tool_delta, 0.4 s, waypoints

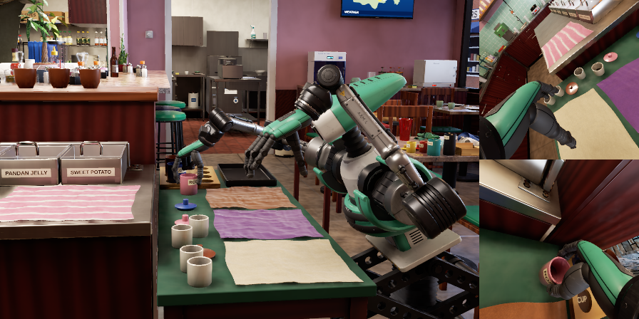R -159 388 1722, 0 100 -2, -95 1 31, 51, tips 15 11 125, 24 77 126, 6 77 126, -10 40 66, -21 39 60. L 83 237 1157, -1 100 0, 99 1 13, 96, tips 15 12 123, 21 -106 124, 4 -106 125, -13 -107 122, -28 -104 102. Base. Camera 432, 0 18 98, 100 -2 0

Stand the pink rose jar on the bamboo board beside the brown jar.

R500500500500500500482t501525496i499488498m500488496r500500495l501501495 L500500500 B500500500
